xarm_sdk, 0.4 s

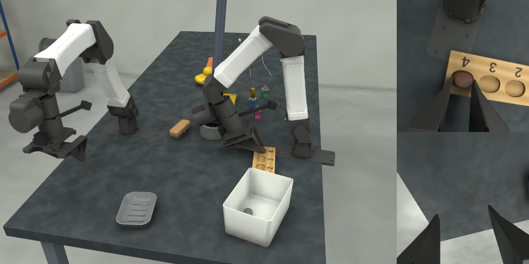R 400 -291 969, 4 3 -100, 2 100 3, 75. L 95 174 877, -5 43 -90, 99 12 1, 30. Camera 1136 325 1561, -81 -28 -51, -30 95 -4
right.set_servo_cartesian([399.6, -291.5, 968.9, 178.0, 2.4, 178.6])
right.set_gripper_position(850)
left.set_servo_cartesian([94.6, 174.3, 876.7, 179.5, -25.4, 97.2])
left.set_gripper_position(340)

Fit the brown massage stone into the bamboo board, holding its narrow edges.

right.set_servo_cartesian([399.6, -291.4, 968.9, 178.0, 2.4, 178.6])
left.set_servo_cartesian([94.7, 174.3, 876.7, 179.5, -25.4, 97.2])
left.set_gripper_position(510)
